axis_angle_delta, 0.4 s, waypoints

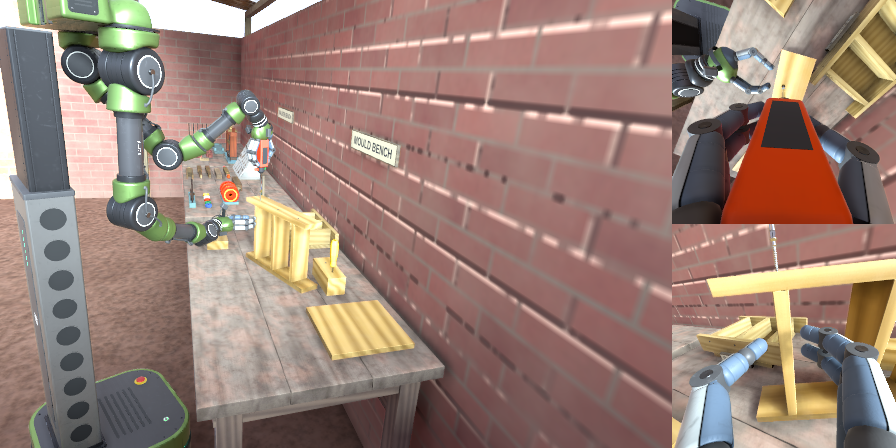R 555 -37 194, 100 -2 0, -2 -100 0, 37, tips 0 -27 145, 12 26 146, -12 26 147. L 605 -38 426, 0 0 -100, 99 14 0, 35, tips 0 26 144, 12 -27 146, -12 -26 146. Base. Camera -315 -1448 745, 66 69 -31, 74 -67 8

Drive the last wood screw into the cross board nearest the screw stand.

right position: 0.0 0.1 -0.1; rotation: 0.08 0.19 0.98 0.2; thumb: 0.0 0.0 0.0; index: 0.0 0.0 0.0; middle: 0.0 0.0 0.0
left position: 0.0 0.0 0.2; gripper: 2.0; thumb: 0.0 -3.2 -1.4; index: 0.0 2.7 -0.9; middle: 0.0 2.7 -0.9
